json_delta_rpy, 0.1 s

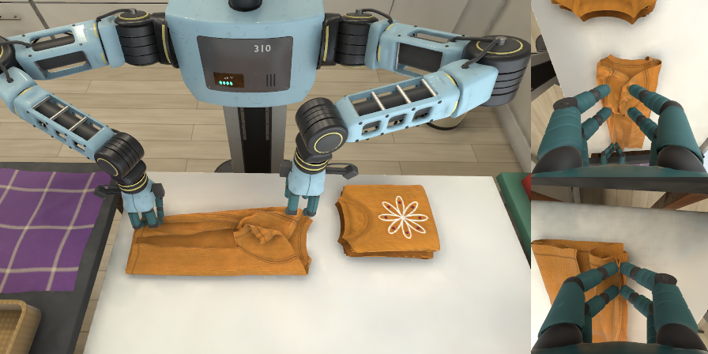R 372 -229 23, 13 1 -99, -99 -9 -13, 0, tips 19 -9 128, 19 7 128, -19 7 128, -19 -8 128. L 383 113 141, 6 -9 -99, 100 0 6, 24, tips 19 20 131, 19 -20 131, -19 -20 131, -19 20 131. Base. Camera 715 58 749, -54 -2 -84, -2 100 -1

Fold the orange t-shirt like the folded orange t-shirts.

{"right": {"position": {"x": -3.3, "y": -0.2, "z": 5.0}, "rotation": {"roll": -0.2, "pitch": 0.8, "yaw": -0.3}}}
